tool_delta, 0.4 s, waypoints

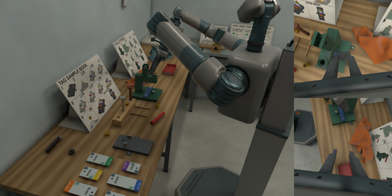R 168 521 1568, -22 93 -30, -81 0 59, 42. L 43 604 1363, -41 91 -6, -13 0 99, 27. Base. Camera 751, 1 51 86, 100 -3 0

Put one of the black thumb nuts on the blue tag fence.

R500500500500500500500 L468496570509501479473 B500500500
